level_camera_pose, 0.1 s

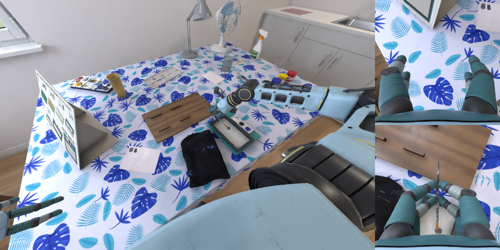R 137 485 464, -43 85 30, 56 -1 83, 0, tips 19 -7 130, 19 9 130, -19 8 130, -19 -9 131. L -455 444 36, -1 86 50, 100 0 2, 112, tips 19 66 131, 19 -66 131, -19 -66 131, -19 66 131. Base. Head -26 52. Camera 566, 0 79 61, 100 0 0
R534621366457585530556499583000t500500500i500500500m500500500r500500500 L386611259499586550600500502112t500500500i500500500m500500500r500500500 B500500500 E500500

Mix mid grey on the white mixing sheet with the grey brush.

R535621368456585530556500583000t500509496i500482491m500482491r500518491
